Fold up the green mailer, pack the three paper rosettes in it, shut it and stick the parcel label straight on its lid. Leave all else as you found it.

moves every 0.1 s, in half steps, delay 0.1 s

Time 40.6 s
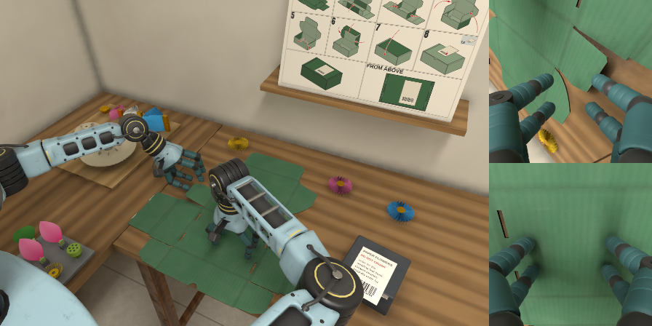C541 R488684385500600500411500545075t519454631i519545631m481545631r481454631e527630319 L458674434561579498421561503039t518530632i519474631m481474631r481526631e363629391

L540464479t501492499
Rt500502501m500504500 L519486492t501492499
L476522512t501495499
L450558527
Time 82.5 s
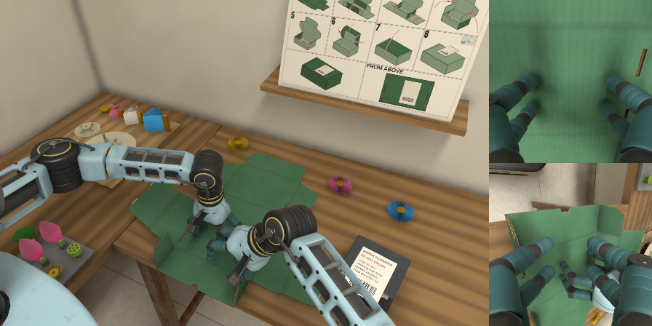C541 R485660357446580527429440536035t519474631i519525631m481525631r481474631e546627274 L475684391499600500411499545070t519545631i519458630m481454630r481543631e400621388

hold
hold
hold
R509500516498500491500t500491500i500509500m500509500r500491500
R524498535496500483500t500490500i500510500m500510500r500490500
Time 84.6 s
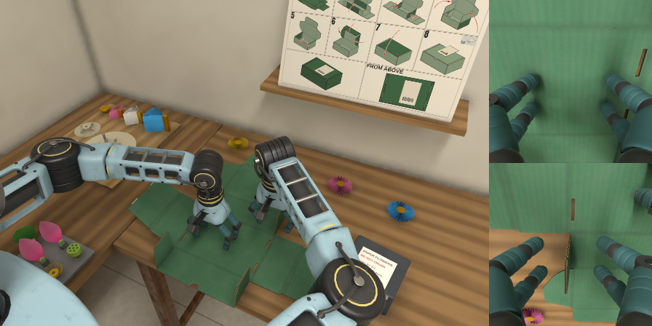C541 R514673393504599509409500542054t519464631i519535631m481535631r481464631e532624315 L475684391499600500411499545070t519544631i519458630m481454630r481543631e400621388

hold
hold
R498500501t500489500i500509500m500492500r500509500
Rt500481500i500514500m500492502r500508502
Rt500482500m500484497r500517497
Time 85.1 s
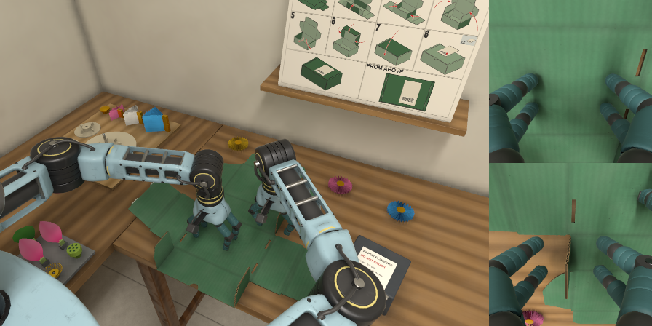C541 R514674393504599510409500542057t519462631i519536631m481534631r481465631e532625315 L475684391499600500411499545070t519544631i519458630m481454630r481543631e400621388

Rt500487500i500511500m500484497r500516497
Rm500484496r500516496
Rm500484495r500516495
Rm500485494r500515494
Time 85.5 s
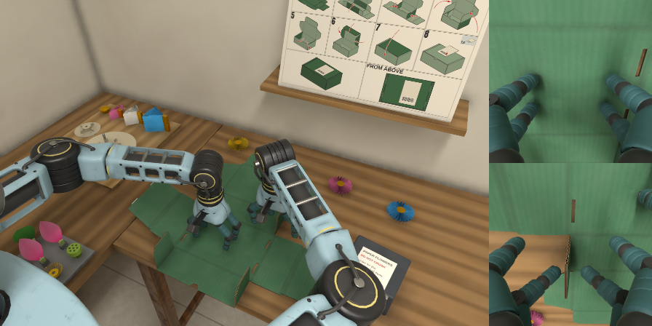C541 R514674393504599510409500542091t519443631i519550631m481517629r481483629e532625315 L475684391499600500411499545070t519545631i519458630m481454630r481543631e400621388

Rm500485493r500515493
Rm500486492r500514492
Rm500486492r500514492
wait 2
R495496494
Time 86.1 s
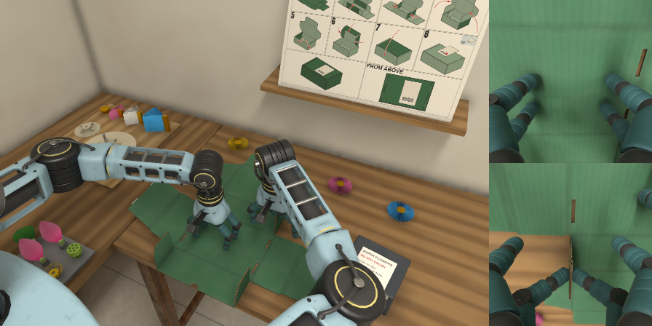C541 R514674393504599510409500542093t519442631i519551631m481507625r481493625e532625315 L475684391499600500411499545070t519544631i519458630m481454630r481543631e400621388

R490492485
R484492472
R479492463
R476496457
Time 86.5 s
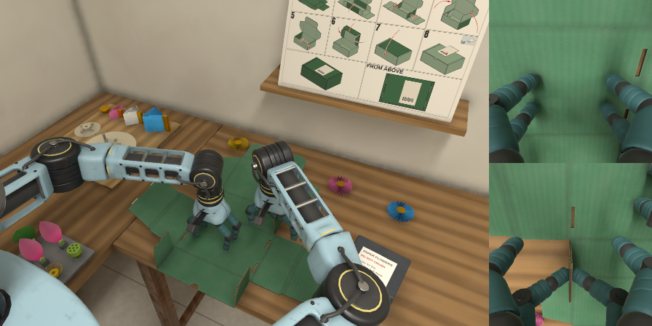C541 R513673390504599510410500543093t519442631i519551631m481507625r481493626e533625314 L475684391499600500411499545070t519545631i519458630m481454630r481543631e400621388

R477502454
R475510456
R475518456
R478526459
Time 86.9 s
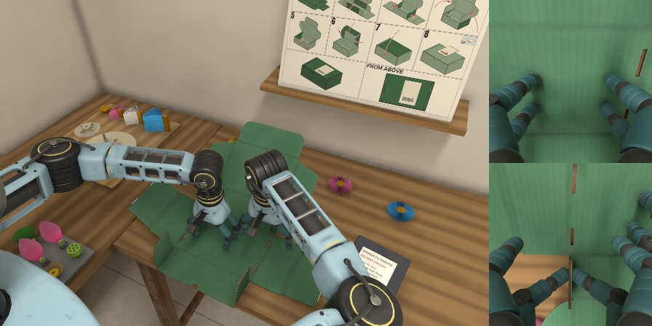C541 R509673383504599510410500543093t519442631i519551631m481507625r481493625e536626309 L475684391499600500411499546070t519545631i519458630m481454630r481543631e400621388

R480532462
R481538466
R484542472
R487542479
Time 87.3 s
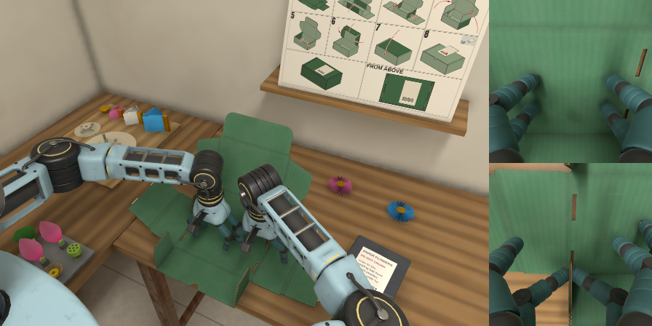C541 R506678377505599511410500543093t519442631i519551631m481507625r481493625e538628305 L475684391499600500411499546070t519545631i519458630m481454630r481543631e400621388

R491540487
R493538492e499506498
R497536497
R500528500
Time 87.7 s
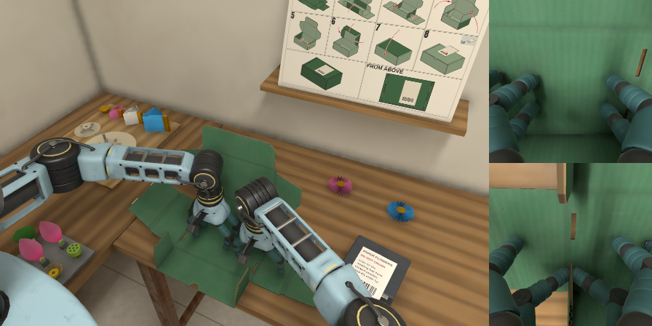C541 R504683375504599510409500543093t519442631i519552631m481507625r481493625e539630303 L475684391499600500411499546070t518544631i519458630m481454630r481543631e400621388

Rt500501500
hold
Rt500502501
hold
Rt500503502
